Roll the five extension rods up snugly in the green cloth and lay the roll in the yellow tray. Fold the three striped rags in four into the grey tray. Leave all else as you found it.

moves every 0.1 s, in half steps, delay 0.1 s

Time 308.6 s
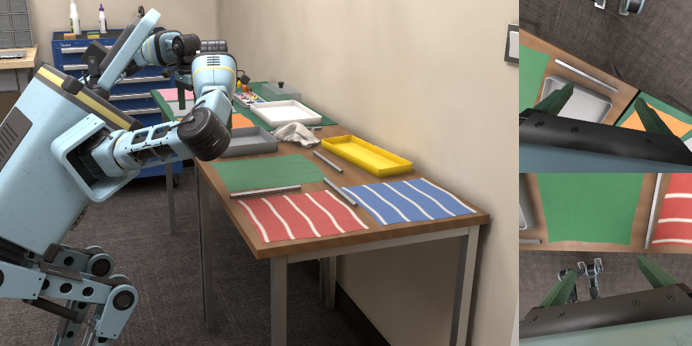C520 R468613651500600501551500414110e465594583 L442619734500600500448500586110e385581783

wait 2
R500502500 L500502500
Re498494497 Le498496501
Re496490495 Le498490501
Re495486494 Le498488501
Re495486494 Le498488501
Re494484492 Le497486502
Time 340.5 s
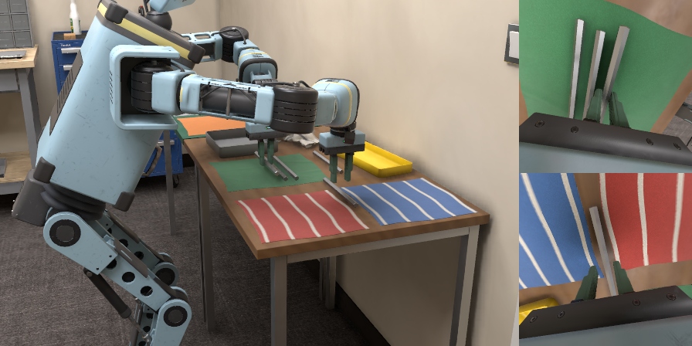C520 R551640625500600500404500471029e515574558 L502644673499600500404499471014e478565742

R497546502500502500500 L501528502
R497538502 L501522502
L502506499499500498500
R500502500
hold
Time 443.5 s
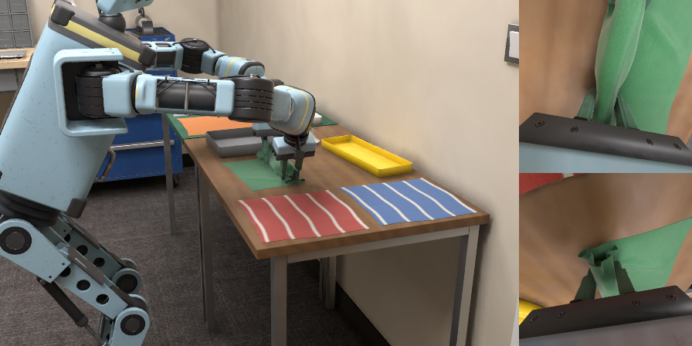C520 R519647656495593535404505471031e492570569 L508648689506599484404501471031e445572742

R506494501507500474500 L503498500507502474500
R506494501507502474500 L503496500507502474500
R504492502507502474500 L503494500507502474500
R504492502507500474500 L503492500507502474500
R504492502509500475500 L503492500507502474500
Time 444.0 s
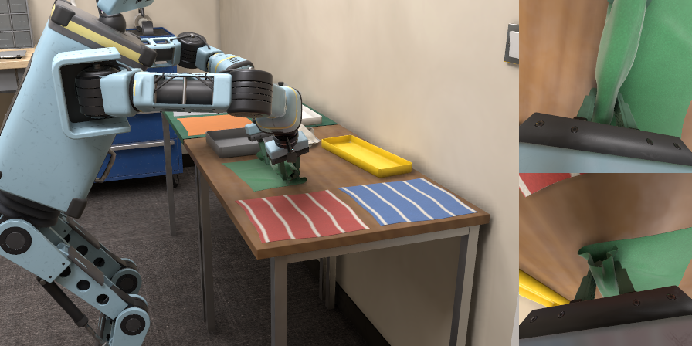C520 R520645656516590541408529472031e492566564 L509647689529595491407526472031e442568747

R501494502509500475500 L503494500507500474500e497486505
R503494500507500474500 L503494500507500474500
R501494502507500474500e496512482 L503492500507502474500
R501494502509500475500 L501494502507502474504
R503496500509500475494 L502496503507500474504
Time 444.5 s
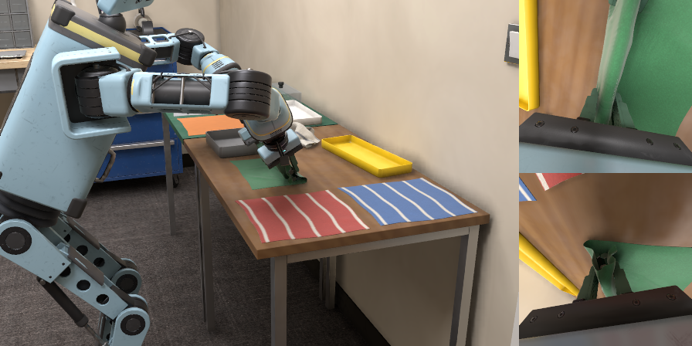C520 R521644656536580548418552475025e491569560 L510646689551586497416549476026e441568749

R503496500507500474500 L503496500509498475500
R503496500506500475500 L503498500507500477490
R503496500507500479500 L503496500507500479490
L501498502504500489503
R501500502502500496500 L500500500502500496500
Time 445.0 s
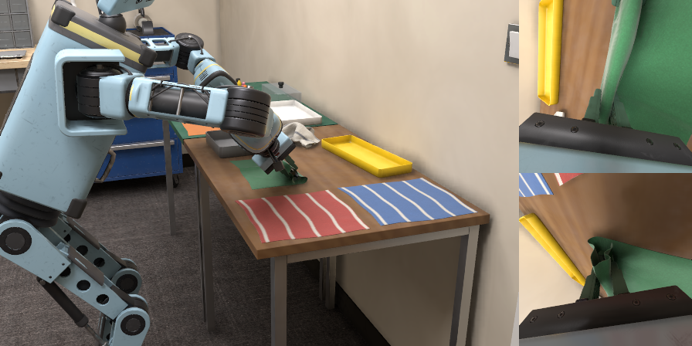C520 R521643656551568553430569479019e489577556 L510645689568573503429567479017e440572750

hold
hold
R500500500 L500500500500500500500
hold
hold
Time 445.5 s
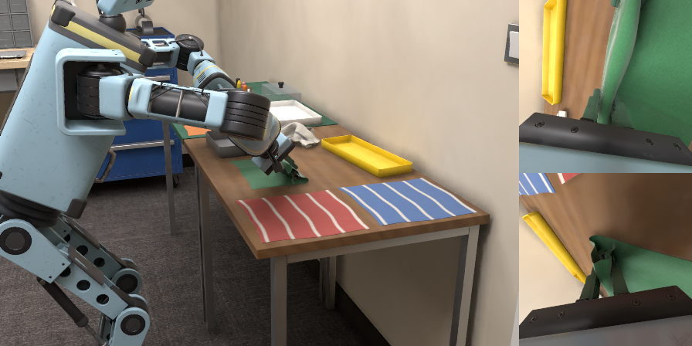C520 R521643656552567553431569479020e489577556 L510645689569573503429568479020e440572750

hold
hold
R503500500500500500511 L503500500500500500510
R504498502500500500519 L504498502499500498518
R500496500 L500496503
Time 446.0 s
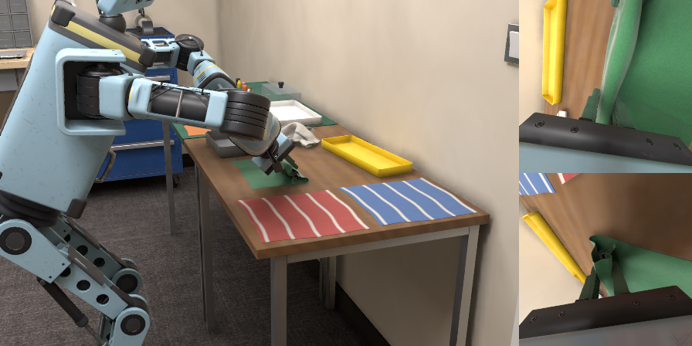C520 R522643656552567553431569479035e489577556 L510645689569573503429568479037e440572750

R492492499500500500512 L491494502500500500512
R485490497 L484490500
R479490493500500500514 L478490497500500500514
R479488493498500501500 L476488499500500500500
R477486493498500504510 L474486503498500504509
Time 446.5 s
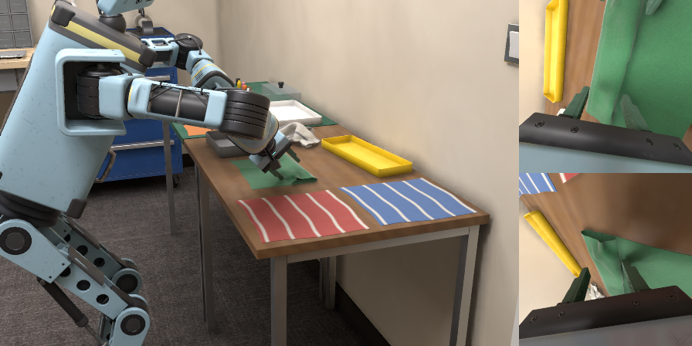C520 R518640655552567553431569479065e489576554 L507642689569572503430568479064e439571752

R478482494497500510500 L476480509497500510500
R483480495492502516508 L478476517495500517503
R492480499487504523500 L482474529493500526500
R497482505484506525506e510444533 L488472543490500533500
R500484513481506528500 L489468557490500536500
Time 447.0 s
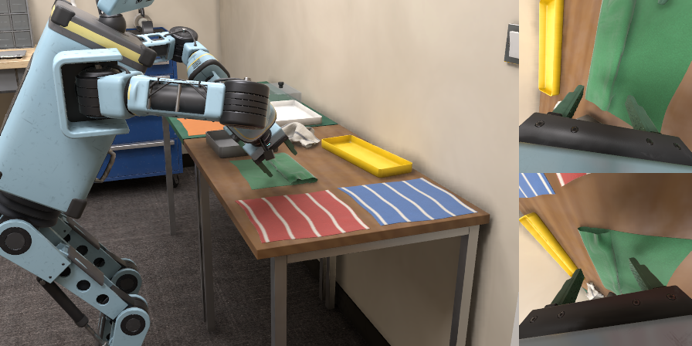C520 R514636655543577547422558476088e490566557 L501637694557582499420555476076e433562758

R502488519479506529504 L489468570490500536500
R501498527477506529500 L490474581490500536500
R501502537477506529500 L495478591488500537500
R501508547475506527500 L498486595490500536500e476494521
R501512553474506525500 L500490594490502533500e487500513
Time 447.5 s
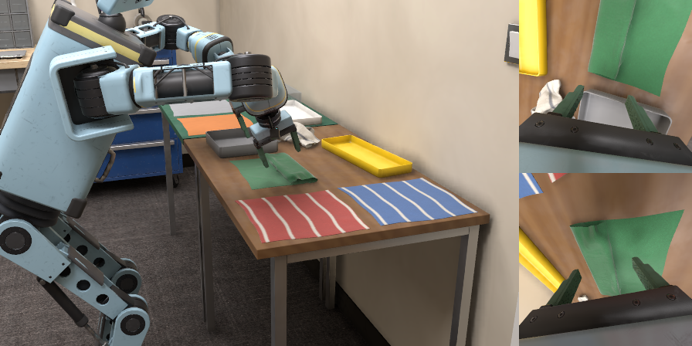C520 R515634662523593528409530472092e493560576 L499629715528596490407524471076e424557766

R498514555473504524500 L503494584492502529500
R494514551473504521503 L503500572493500523500
R494514541475502517500 L502504552495500517500
R498514527480502513500 L502504534499500511500
R500508513489500509500 L501502517499500506500
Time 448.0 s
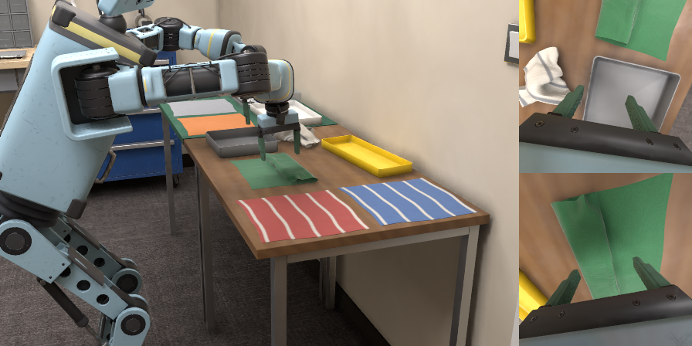C520 R513638675504600504404505471095e490565602 L499629734507598483404502471076e424559766

R500504503497500502500
hold
hold
hold
hold
R507500502500500500497
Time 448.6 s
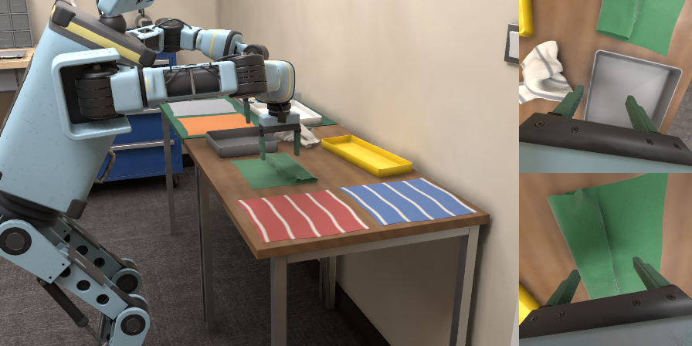C520 R513639675502600501404502471095e490565604 L499629736505598483404500471076e424559766

R514500505
R522502508498500501497
R529506511
R535510513500500503497
R540514512
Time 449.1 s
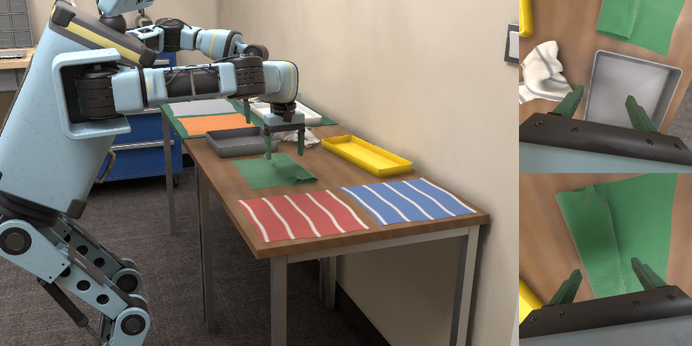C520 R518639677501600500404501471086e488569609 L499629736505598483404500471076e424559766

R534516511500500500497
R526516507
R515510503500500500497
R506504501
R501500502500500497497
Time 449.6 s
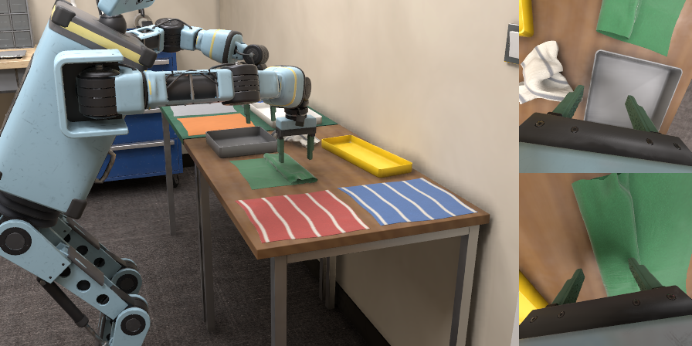C520 R525643679499600500404499471080e485573616 L499629736505598483404500471076e424559766

hold
R500498500500500500497
hold
R500500500500500500497
hold
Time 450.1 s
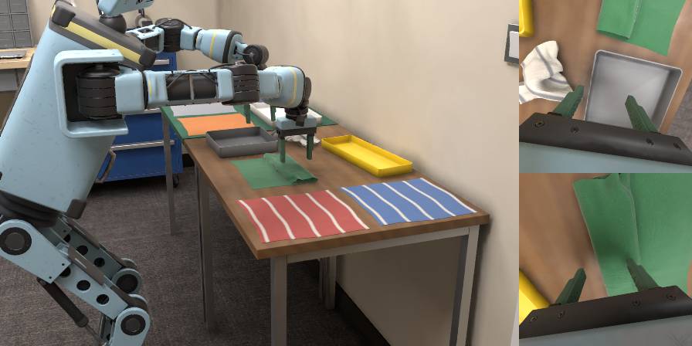C520 R525643679500600500404500471071e485573615 L499629736505598483404500471076e424559766

R500500500500500500497
hold
R500502500500500500497
R500504500
R500506500500500500497
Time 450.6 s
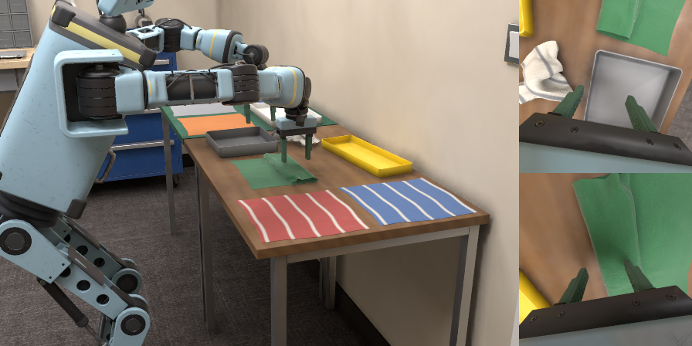C520 R525643679500600500404500471065e485573615 L499629736505598483404500471076e424559766

R500508500
R500510500500500500497
R499510498
R499508498500500500497
R500506500
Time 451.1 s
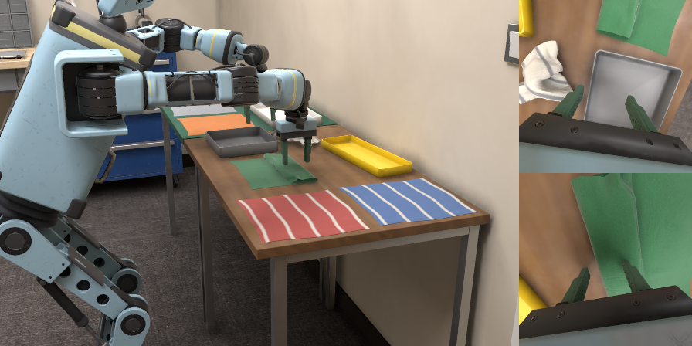C520 R525645679500600500404500471056e485574615 L499629736505598483404500471076e424559766

R500500500500500500497
hold
R500500500500500500497
hold
R500500500500500500497
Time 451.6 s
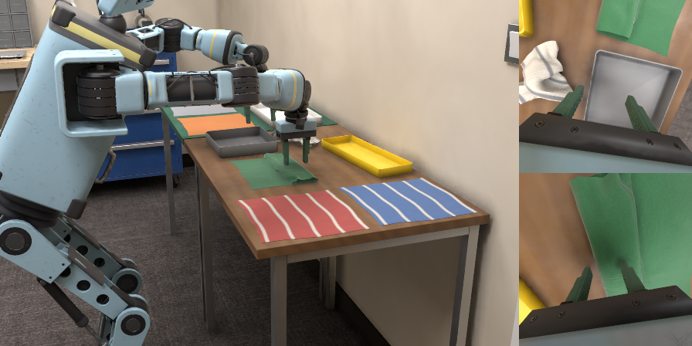C520 R525645679500600500404500471050e485574616 L499629736505598483404500471076e424559766

hold
R500500500500500500497
hold
R500500500500500500497
R497502500
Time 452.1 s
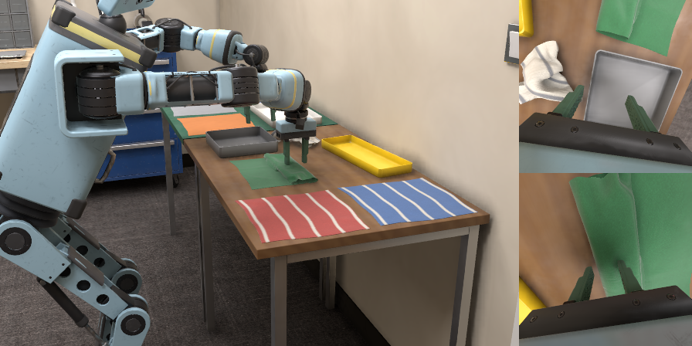C520 R525645679500600500404500471041e485574616 L499629736505598483404500471076e424559766

R494502499502500499497
R490504497
R488504497500500500497
R486504495
R483502495500500500497
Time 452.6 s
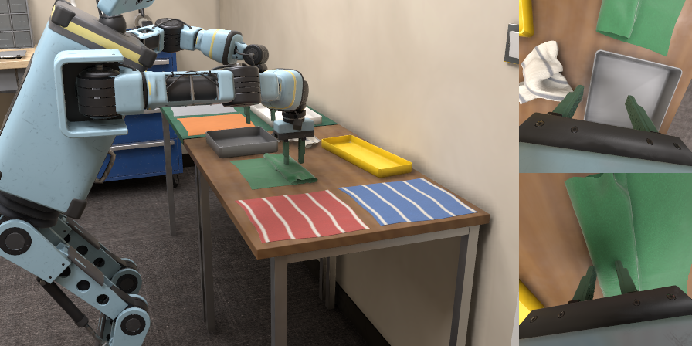C520 R523645679500600500404500471035e486573613 L499629735505598483404500471076e424559766

R482502494
R482504494500500500497
R483502495
R483502495498500501497
R483502495
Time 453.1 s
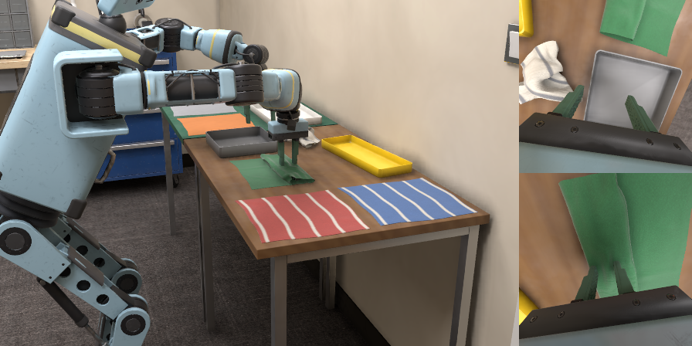C520 R519645677501600500404501471026e488571609 L499629735505598483404500471076e424559766

R483504495500500500497
R483504495
R482502494500500500497
R482504494
R483502495500500500497
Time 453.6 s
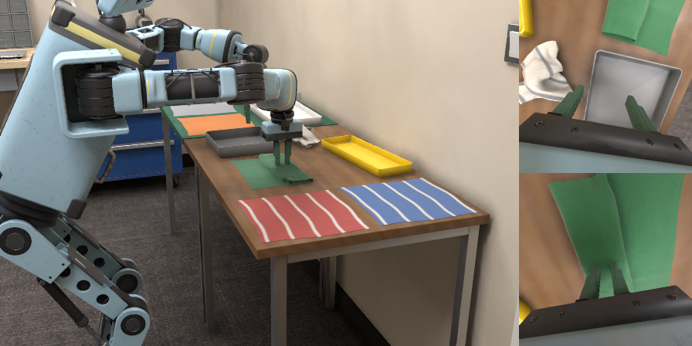C520 R514645676501600500404501471020e489570605 L499629735505598483404500471076e424559766

R483502495
R485502494500500500497
R485502494
R483502495500500500497
R485502497
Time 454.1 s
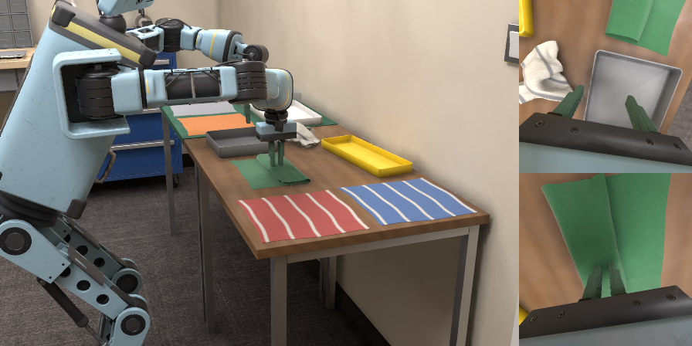C520 R510645675501600500404501471011e490569603 L499629736505598483404500471076e424559766

R488502497498500501497
R490502497
R493502498500500500497
hold
hold
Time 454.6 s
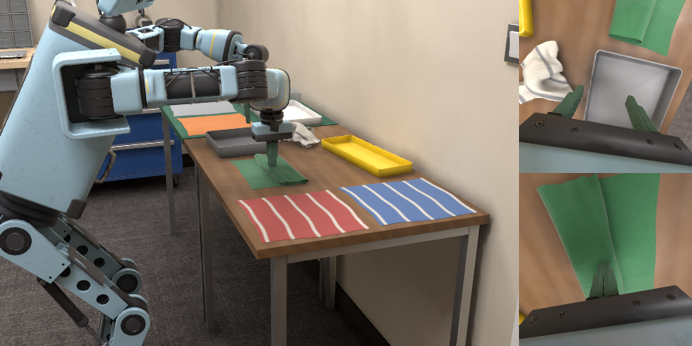C520 R507645674501600500404501471000e490568602 L499629736505598483404500471076e424559766

hold
R500496500501500502509 L501500492500500500503
R500488500501500502521 L501500482500500500505
R500482500 L501502469
R500480500500500500514 L502502460500500500504
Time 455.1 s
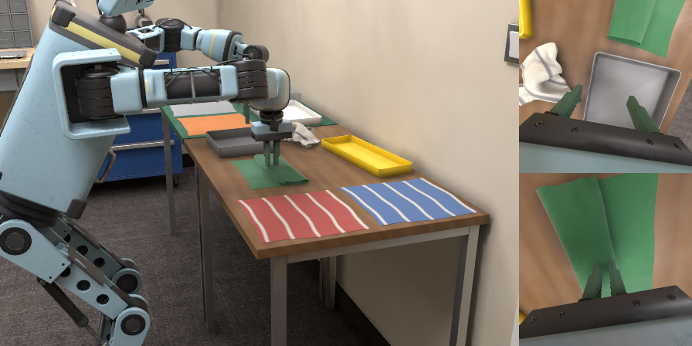C520 R507643674500600501404500471021e491567601 L499629733505598483404500471081e425559765

R503484495503500500500 L503504455
R509488488504502502515 L503506452500500500504
R514494482507502502500 L503508449
R517494476508500504514 L505508451500500500503
R519496470508500504500 L507508451
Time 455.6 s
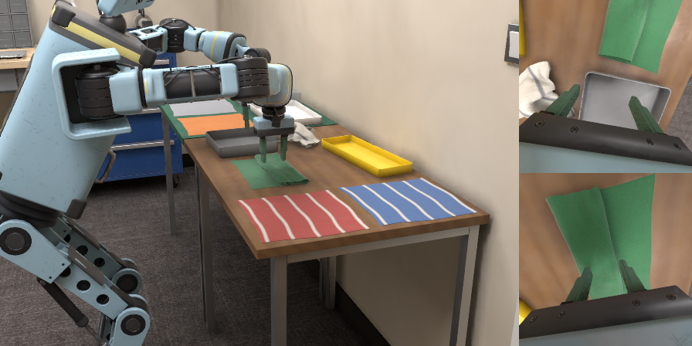C520 R509640671499600505404500472057e492566595 L500630720505598483404500471092e430560761

R521498466507500502514 L507510451
R520498464507500502500 L508512448e525496473
R520498464507500502508 L509514447
R518500465507500502500 L512516445
R517506466507500502506 L510524444
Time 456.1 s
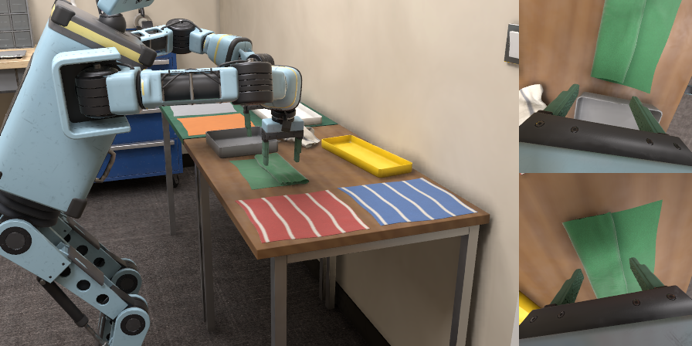C520 R515639662496599511404500471085e493567583 L503633707505598483404500471092e437560754

R515506470507500502500 L512524450
R512510473507500502500 L511526459
R508516484 L506530472
R502520493501500502500 L503532485
R500524500 L501538494
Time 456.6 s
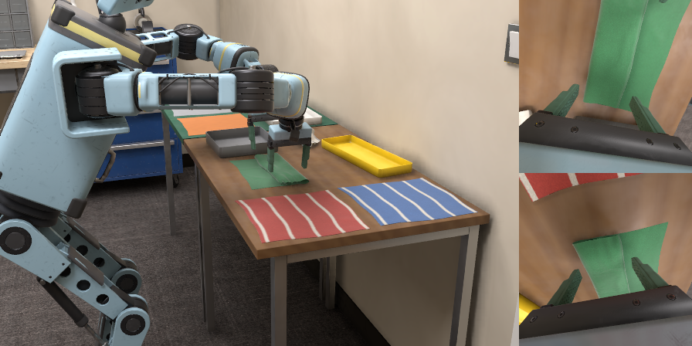C520 R518642655495599516404500471091e493570577 L505640696505599484404500471092e442564747

R500528500 L500538497
R500526500 L500534500
R500520500 L500524500
L500512500
hold
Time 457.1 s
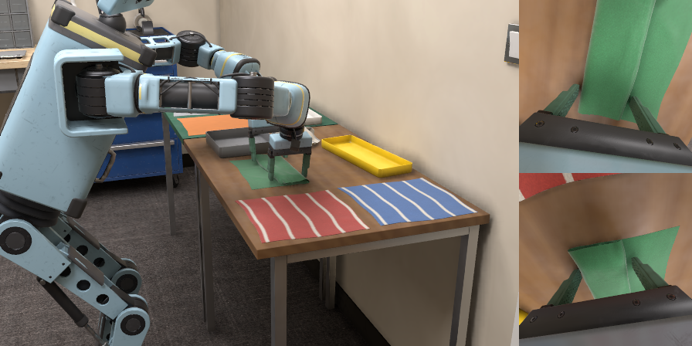C520 R518648655494599516404499471091e493573578 L505649695505598483404500471092e443569746

L500500500
hold
R500500500502500499493 L500500500500500500493
hold
R498498501500500500493 L500500500498500501493
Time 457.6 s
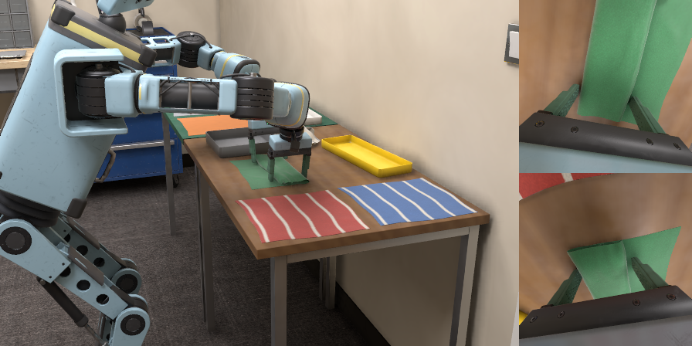C520 R518648655495598517404500471084e493573577 L505649695505598483404500471085e443569746

R498496501500500500492 L498498501
R496498501500500500493 L496498501500500500493
R493498498 L493498498
R490500497500500500493 L492500496500500500493
R490502497 L492500496
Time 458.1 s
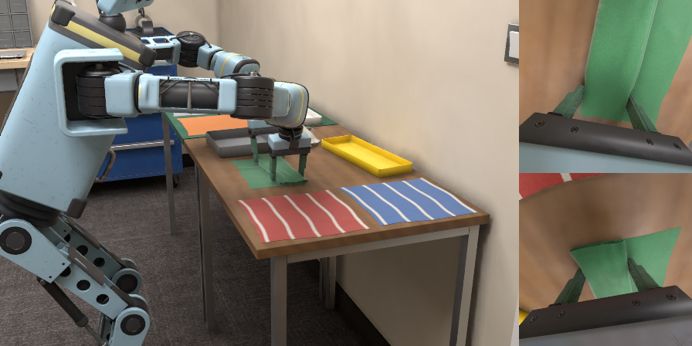C520 R517647655495598517404500471074e493572577 L504649695505598483404500471074e442568747

R490504497500500500493 L490504497501500502493
R492500496 L490502497
R492498496500500500493 L490500497500500500493
R492500496 L490500497
R493502498500500500493 L493502498500498500493
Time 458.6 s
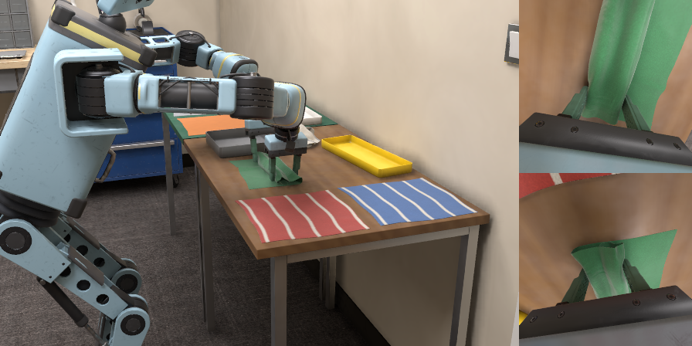C520 R515647654495598517404501471055e493572575 L502649694505598483404500471056e442568748

hold
R497500500500500500495 L500500500500500500494
hold
R500500500
hold
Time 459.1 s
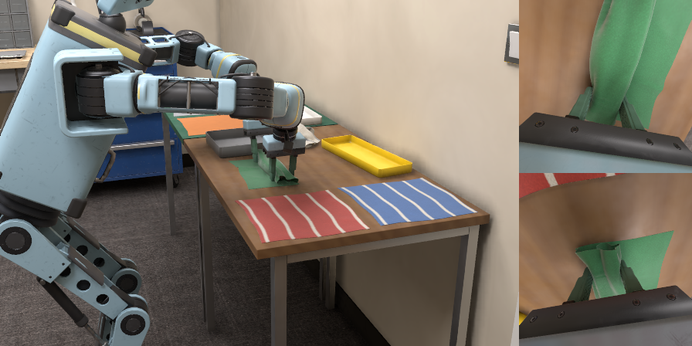C520 R514648654496598517404501471046e493572575 L501649694505598483404500471046e442568748

hold
hold
hold
hold
hold
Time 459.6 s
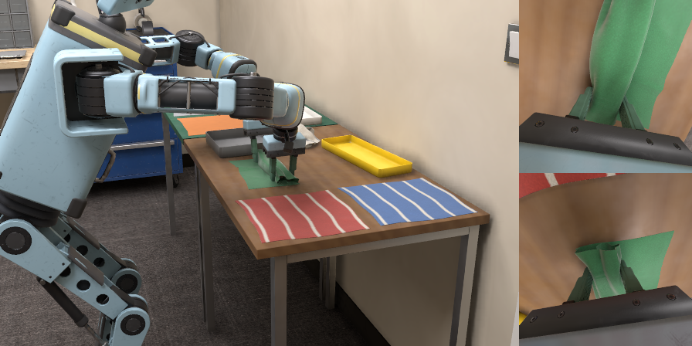C520 R514648654495598517404501471046e493572575 L501649694505598483404500471046e442568748

hold
hold
hold
hold
hold
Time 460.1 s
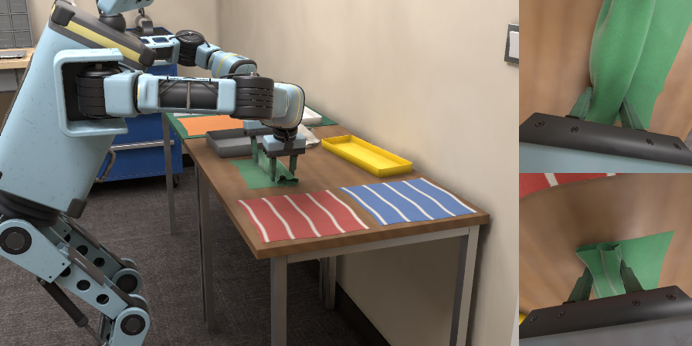C520 R514648654495598517404501471046e493572575 L501649694505598483404500471046e442568748

hold
hold
hold
hold
hold
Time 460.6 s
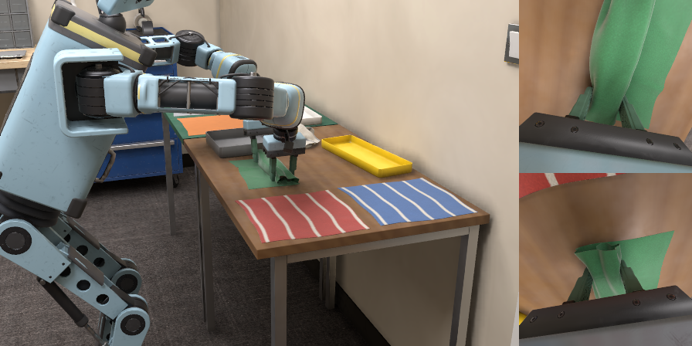C520 R514648654495598517404501471046e493572575 L501649694505598483404500471046e442568748

hold
hold
R497500500498500501493 L498500501500500500493
R494502499 L496500501
R494502499498498501493 L494502499
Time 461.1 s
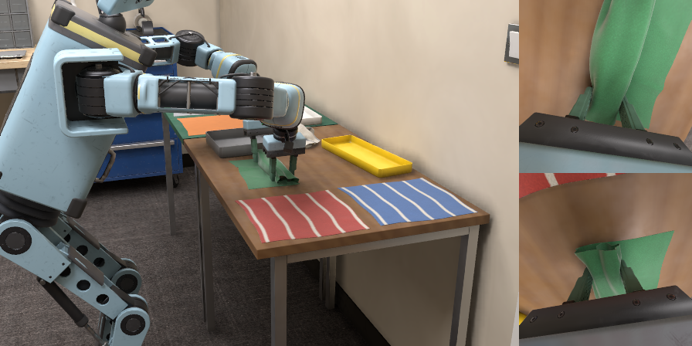C520 R514648654495598517404500472045e493572575 L501649694505598483404500471045e441568748

R495504497 L493502498500500500493
R495502497501500502493 L493502498500500500493
R493500498 L494500499500500500493
R496500498500500500495 L496500498500500500494
R499502498
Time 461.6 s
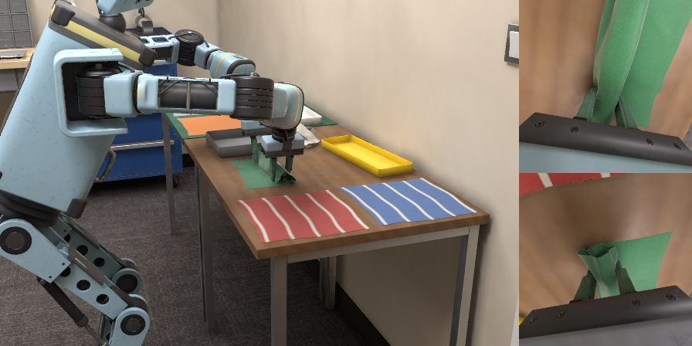C520 R512648654494598517404499471031e493572574 L500649694505598483404500471032e441568749

L500502500
hold
hold
R500498500 L501498502
R502494499 L503494500
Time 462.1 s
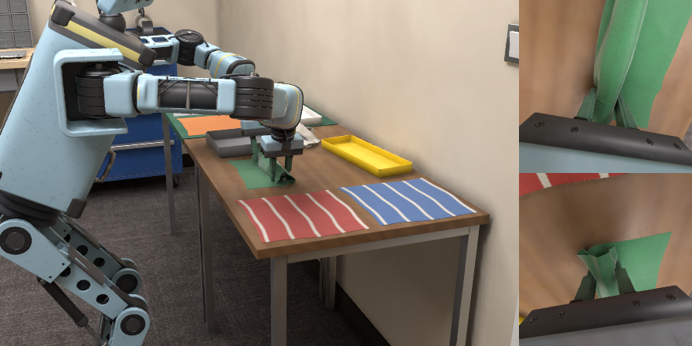C520 R512648654495598517404500471031e493572574 L500649694505598483404500471031e441568749

R506488501 L507488502500498500500e503486498
R510482503499500498500e502484506 L510482503
R514480505 L514480505
R519478505 L521480507
R523488507 L525488509
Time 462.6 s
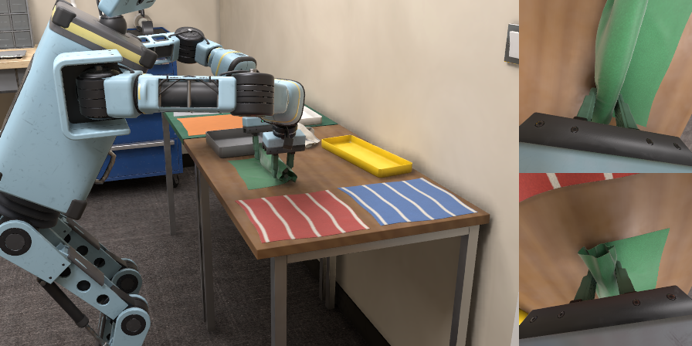C520 R514644654495599516404500471031e493569575 L502646694505598483404500471031e442565748

R529490508 L530488509
R532494508 L530492509
R530498509 L530498509
R529502508 L530502509
R528502506 L527502509
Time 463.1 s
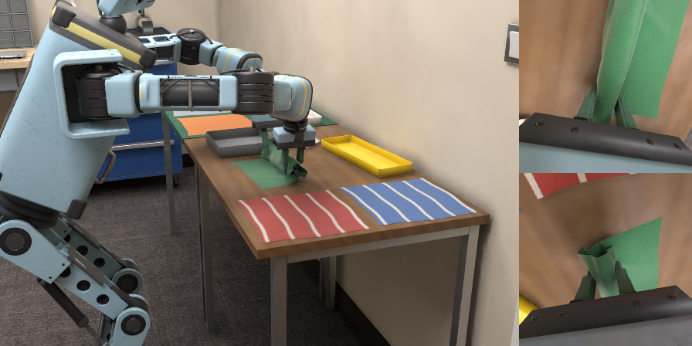C520 R522643657495599516404500471031e493571580 L510644697505598483404500471031e444567744

R522502506 L523502507
R517504505 L518502506
R510502503 L511502504
hold
hold
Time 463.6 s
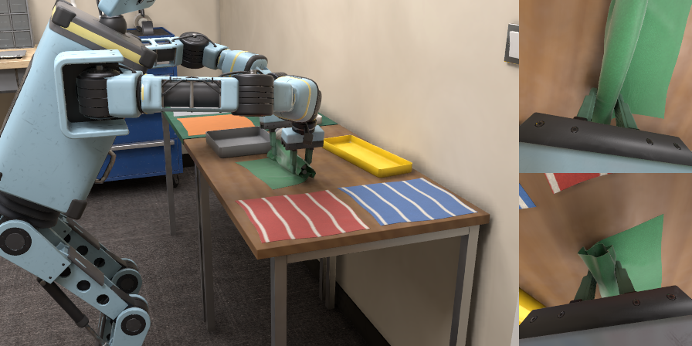C520 R527644658495599516404500471031e493572584 L515645698505598483404500471031e446569741

hold
R506502501 L504500502
R510506503 L510504503
R512508503 L512508503
R512508503 L512510503
R512510503 L512510503
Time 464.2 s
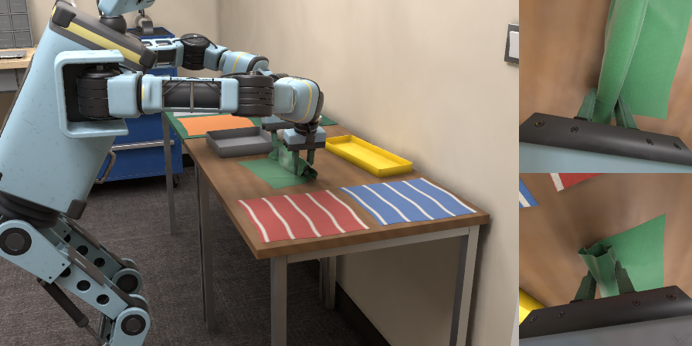C520 R529645659495599516404500471031e493574586 L516647699505598483404500471031e447571739

R512510503 L512508503
R511512504 L511510504
R511512504 L511512504
R507510502 L507510502
R504506502
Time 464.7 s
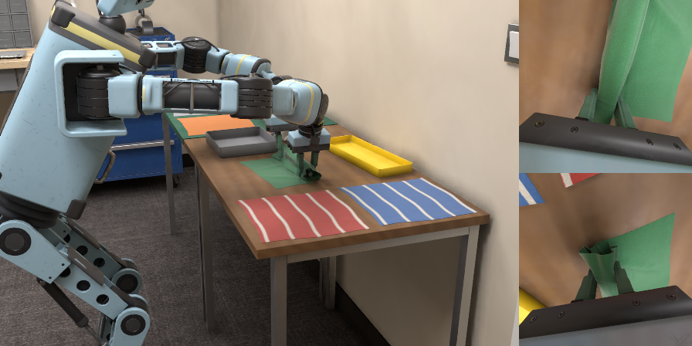C520 R532647660495599516404500471029e493575589 L519648700505598483404500471029e448573737

hold
L502504499
hold
hold
hold
